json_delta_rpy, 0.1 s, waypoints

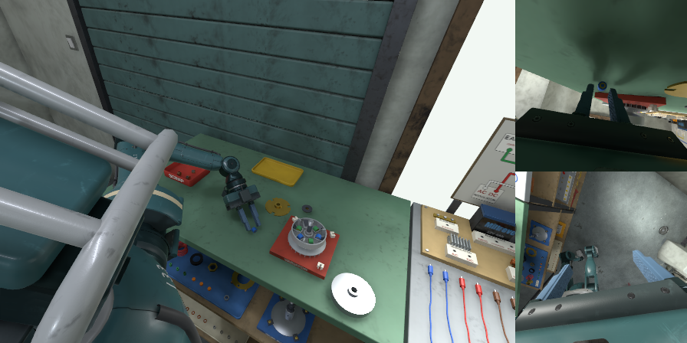R 384 -317 322, 0 0 -100, 0 -100 0, 110. L 310 385 24, 30 -70 -65, 93 37 2, 27. Base. Camera 202 -155 633, 17 80 -58, 98 -18 4

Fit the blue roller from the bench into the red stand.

{"right": {"position": {"x": -0.1, "y": 0.1, "z": 0.6}}, "left": {"position": {"x": -0.6, "y": -2.0, "z": 9.8}, "rotation": {"roll": 3.2, "pitch": -0.8, "yaw": -4.3}}, "base": {"forward": -0.1, "left": -0.5, "turn_left": 0.1}}
